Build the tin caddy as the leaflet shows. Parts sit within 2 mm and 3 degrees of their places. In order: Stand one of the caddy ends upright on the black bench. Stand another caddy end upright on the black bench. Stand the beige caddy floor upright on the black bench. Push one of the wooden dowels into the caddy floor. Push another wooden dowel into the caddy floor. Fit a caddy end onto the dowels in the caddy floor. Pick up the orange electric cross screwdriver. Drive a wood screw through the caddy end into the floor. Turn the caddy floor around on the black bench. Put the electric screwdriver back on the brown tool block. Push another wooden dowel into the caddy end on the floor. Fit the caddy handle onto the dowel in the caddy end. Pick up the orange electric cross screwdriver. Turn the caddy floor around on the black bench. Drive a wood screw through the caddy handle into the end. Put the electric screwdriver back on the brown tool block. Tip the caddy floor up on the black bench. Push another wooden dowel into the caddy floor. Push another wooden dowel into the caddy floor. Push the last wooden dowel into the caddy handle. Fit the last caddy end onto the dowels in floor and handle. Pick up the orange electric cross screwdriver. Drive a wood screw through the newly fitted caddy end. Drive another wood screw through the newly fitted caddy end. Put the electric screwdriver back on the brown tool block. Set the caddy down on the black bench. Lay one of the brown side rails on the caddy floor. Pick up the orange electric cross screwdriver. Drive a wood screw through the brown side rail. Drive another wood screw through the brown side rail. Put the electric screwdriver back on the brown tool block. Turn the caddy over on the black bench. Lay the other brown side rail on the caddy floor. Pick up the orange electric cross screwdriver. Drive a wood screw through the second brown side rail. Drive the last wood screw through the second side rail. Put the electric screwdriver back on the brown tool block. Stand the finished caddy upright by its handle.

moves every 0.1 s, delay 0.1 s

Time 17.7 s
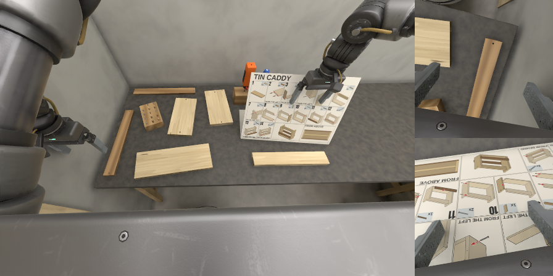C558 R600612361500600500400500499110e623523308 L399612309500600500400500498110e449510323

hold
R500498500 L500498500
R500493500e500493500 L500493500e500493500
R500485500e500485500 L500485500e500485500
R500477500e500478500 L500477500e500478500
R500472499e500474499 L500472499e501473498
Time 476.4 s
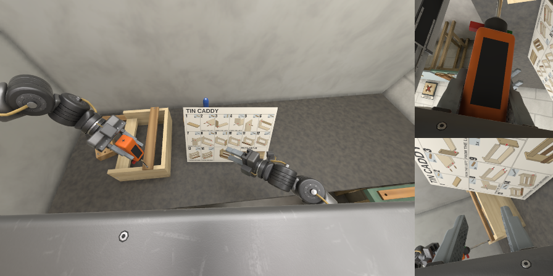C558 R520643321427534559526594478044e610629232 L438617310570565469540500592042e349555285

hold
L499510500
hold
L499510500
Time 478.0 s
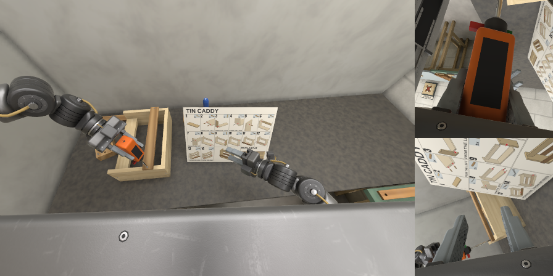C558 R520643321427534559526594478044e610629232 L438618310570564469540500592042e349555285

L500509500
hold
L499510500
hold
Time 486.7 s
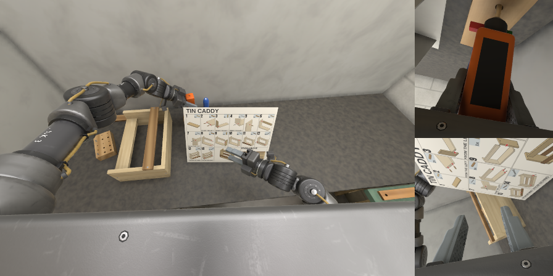C558 R520643321427534559526594478044e611629231 L483650398574565518475501597065e419578327

hold
hold
L495494498
L484485495e470488497
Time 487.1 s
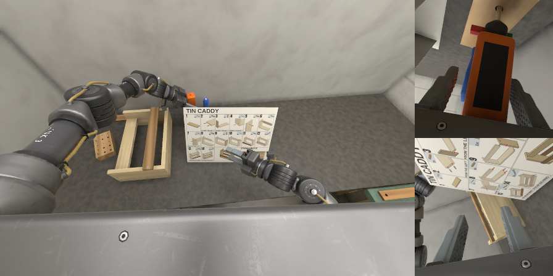C558 R520643321427534559526594478044e611629231 L483649398574565518475501597066e418578327

L470474492
L458465488
L459461489500500500476
L468464491
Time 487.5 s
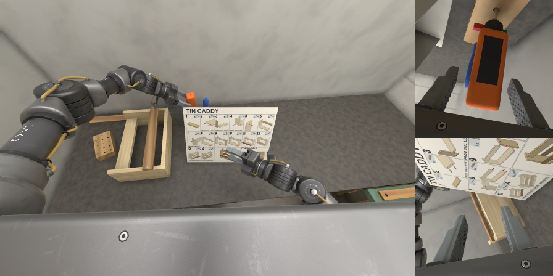C558 R521643321427534559526594478044e611629231 L471639395574565519475501597066e398569323

L483475494
L493487498
hold
hold
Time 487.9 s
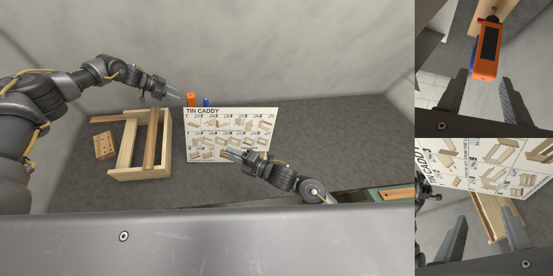C558 R520643321427534559526594478044e611629231 L464630393573565519475501597042e392565322

hold
hold
hold
hold
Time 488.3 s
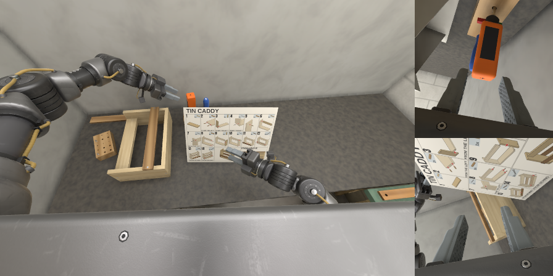C558 R521643321427534559526594478044e611629231 L464630393573565519475501597042e392565322

B500500507
B500500520
R499500500 L498500500 B500500536
B500500549
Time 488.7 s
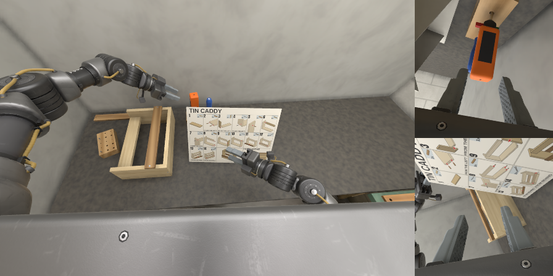C558 R520643321427534559526594478044e610629231 L464630393573565518475501597042e392565322

L497500500 B500500559
R498500500 L498500499 B500500567
B500500570
B500500573
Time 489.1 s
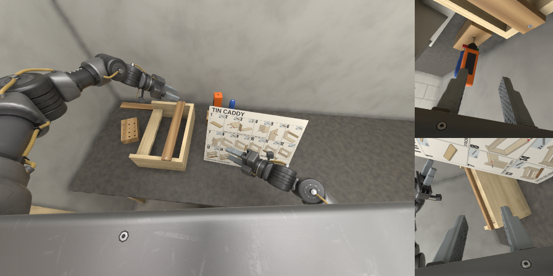C558 R520643321427534559526594478044e610629231 L463630393573565518475501597042e392565322

B500500571
B500500565
B500500558
B500500547
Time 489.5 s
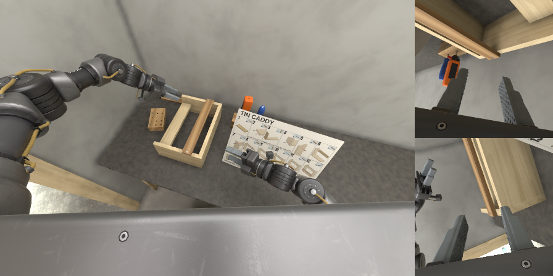C558 R520643321427534559526594478044e611629231 L464630393574565519475501597042e392565322

B500500535
L502500500 B500500520
R502500500
L503500501
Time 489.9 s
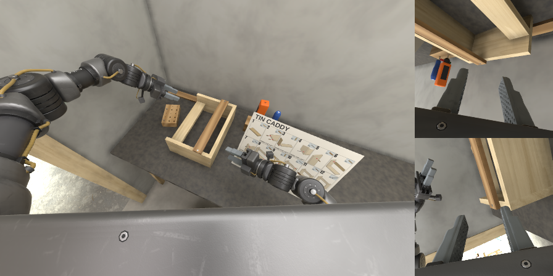C558 R520643321427534559526594478044e611629231 L464630393574565518475501597042e392566322

hold
hold
hold
hold
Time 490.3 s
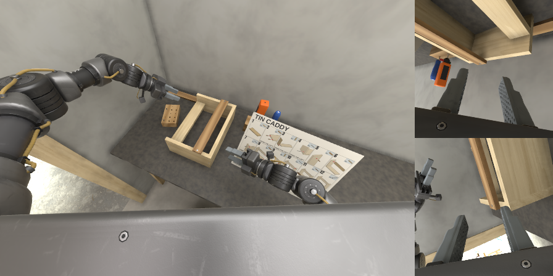C558 R520643321427534559526594478044e611629231 L464630393574565518475501597042e392566322

Re509495506 L500500500
Re520488516
Re527483523
R500500500e526482526
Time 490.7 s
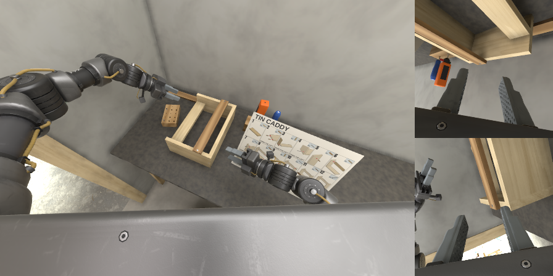C558 R520643321427534559526594478044e617625236 L464630393573565519475501597042e392566322

Re523482526
Re520482527
Re518481527
Re516482528
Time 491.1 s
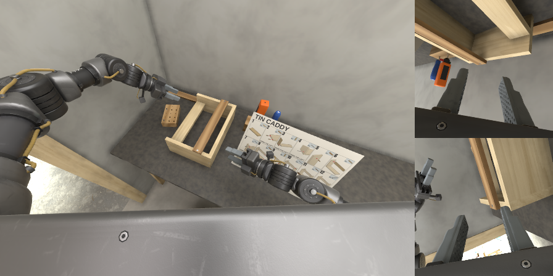C558 R520643321427534559526594478044e626618247 L464630393573565519475501597042e392566322

Re513483528
Re511484527
Re509484527
Re507484527
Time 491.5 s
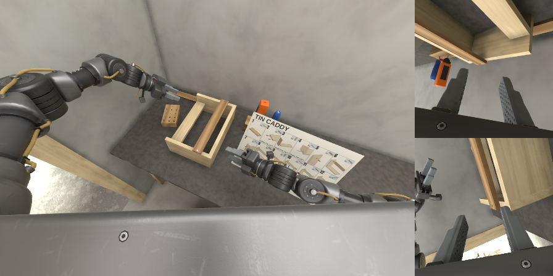C558 R520643321427534559526594478044e630612258 L464630393573565519475501597042e392566322

Re505485527
Re503486523
hold
hold
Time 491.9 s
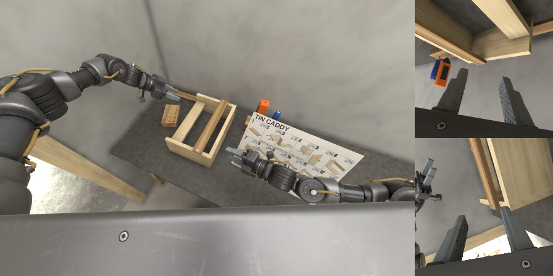C558 R520643321427534559526594478044e632607266 L464630393573565519475501597042e392566322

hold
hold
hold
R499491502497499495492
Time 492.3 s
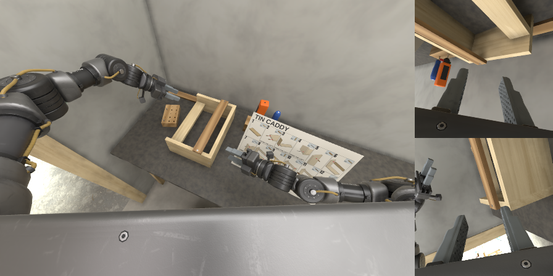C558 R520643321427534559526594478044e632607266 L464630393573565518475501597042e392566322

R499482504494497490500
R498477510491496486500
R497478516490496484500e496466554
R497478520490497483500e486459566
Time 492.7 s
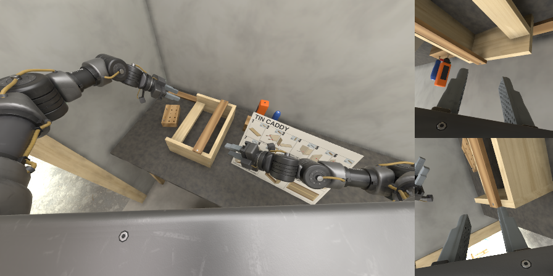C558 R519635324432552551542586470036e632597281 L464630393573565519475501597042e392566322

R498483526490497482500e474453573
R497488534489496481500e461447577
R497493540487496479500e452444573
R497499546485496475500
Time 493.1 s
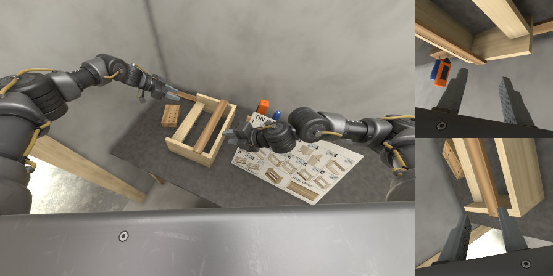C558 R518629339447576537565565461036e620578309 L464630393573565519475501597042e392566322

R496506552484496472500e432444559
R496519550482495471500e424458548
R497533543482495471500e418467538
R500545528483495473500e417482527
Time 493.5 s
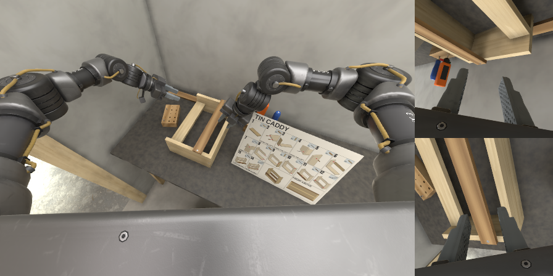C558 R517639357479597513586525455036e592561329 L464630393573565519475501597042e392566322

R502551515485496475500e418492517
R503544505490497482500e438503508
R502531502495498490500e462508502
R502516500
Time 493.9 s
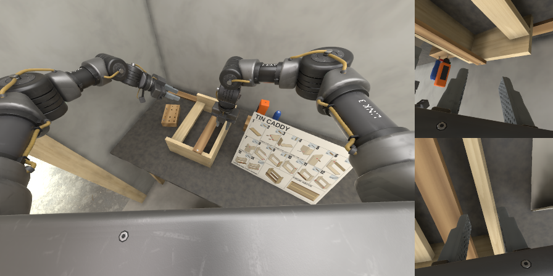C558 R519653360499600500590501456036e568560333 L464630393574565519475501597042e393565322

R501507499
hold
hold
hold
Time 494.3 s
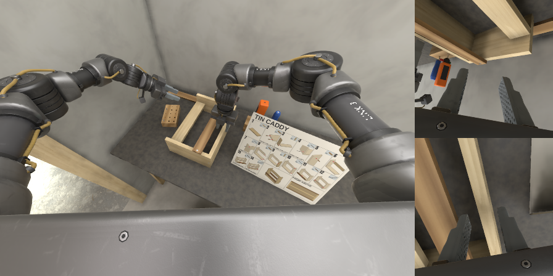C558 R518655360500600500590500457036e566561333 L464630393573565518475501597042e392566322

hold
R500506499
R500513499
R500525499
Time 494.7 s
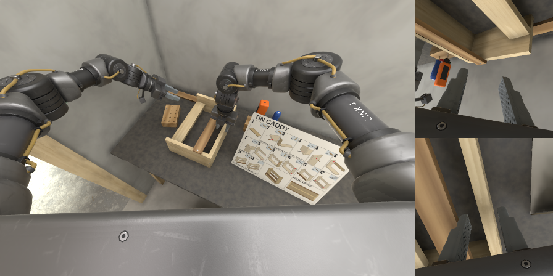C558 R518658360500600500590500457036e566563333 L464630393573565519475501597042e392566322

R499535500
R500541500
R500539500
R500529500
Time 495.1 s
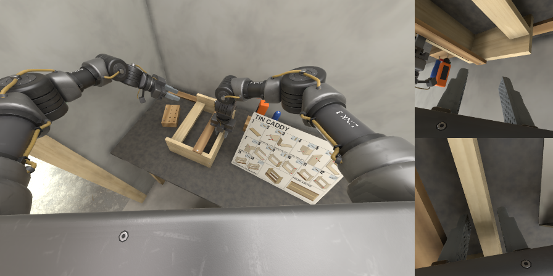C558 R518672360500600500590500457036e562573331 L464630393573565519475501597042e393566322

R500519500
hold
hold
R500500500
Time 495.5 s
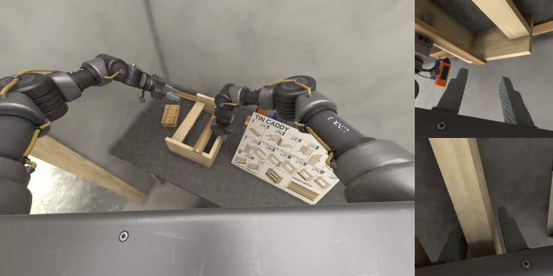C558 R518677360500600500590500457036e561576330 L464630393573565519475501597042e392566322

R500500500500500499464
hold
R500500500500500500500
hold
hold
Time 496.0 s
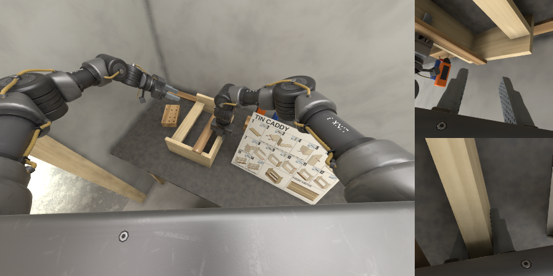C558 R518677360500600500590500457018e560576330 L464630393573565518475501597042e392566322

hold
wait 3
Le499493502
Le498487502
Le499484503
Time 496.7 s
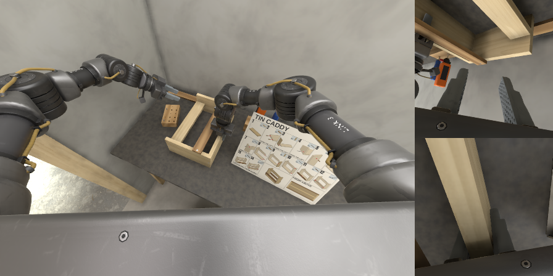C558 R518677360500600500590500457018e561576330 L464630393573565518475501597042e392563322

Le500485502
Le501487502
hold
hold
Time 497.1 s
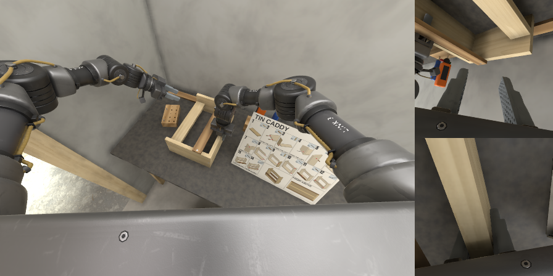C558 R518677360500600500590500457018e561576330 L464630393573565518475501597042e392558323

hold
R500493500
R500485500
R499473501
R499463501
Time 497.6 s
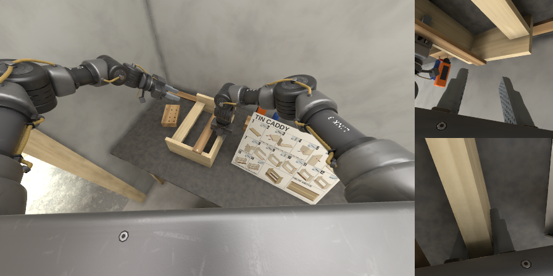C558 R519675359503600498590497457018e559573330 L464630393573565518475501597042e392558322

R502446504
R509437506
R518434511503500504500e535447506
R526439513504499505500e541448503
